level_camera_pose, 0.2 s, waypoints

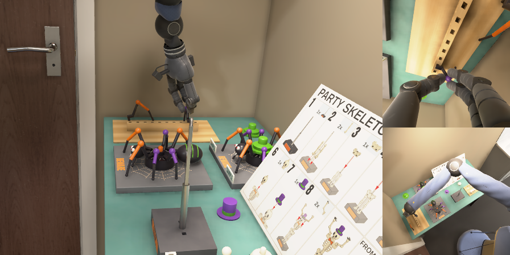R 21 398 1169, 26 94 23, -53 -6 85, 1, tips 0 -13 177, 15 11 178, -15 11 178. Base. Camera 1276, 3 37 93, 100 -8 0
R505600542526594523447494585001t500500500i500500500m500500500 B500500500

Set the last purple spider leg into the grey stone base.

R505597542526594523447494585000t500502499i500498499m500499499
